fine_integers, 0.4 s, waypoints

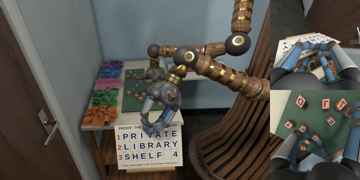R 544 -113 837, 0 0 -100, -5 -100 0, 19, tips 0 -19 179, 139 0 163, 0 19 179, -140 0 163. L 588 403 1028, 48 43 -76, 58 49 65, 4, tips 0 12 175, 11 0 175, 0 -12 176, -11 -1 176. Base. Camera 575 835 1484, 9 -83 -55, -100 -6 -8
54431,-11316,83750,31361,-778,-51,1861,0,-1885,17894,13939,2,16303,12,1935,17886,-13951,2,16285,58771,40310,102769,11374,24706,9173,397,0,1187,17534,1102,10,17543,-31,-1169,17561,-1092,-60,17560,0,0,0

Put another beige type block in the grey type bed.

54358,-15497,87269,31136,2401,247,341,0,-1624,17760,13714,1,16445,12,1497,17761,-13726,2,16440,58733,40332,102830,11377,24701,9195,0,-500,-918,16025,-2395,-1889,14444,1677,2621,14069,2310,1531,14659,8,-17,-3
